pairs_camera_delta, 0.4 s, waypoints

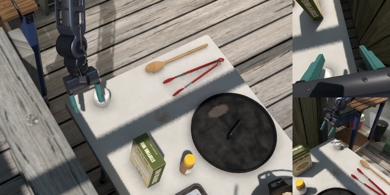R -202 22 1692, 18 85 49, -85 38 -35, 82. Camera 1642, 10 -48 -87

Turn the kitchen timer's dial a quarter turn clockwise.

position x=-19 y=-87 z=+102 rotation rx=+0.9 ry=-10.8 rz=-28.9
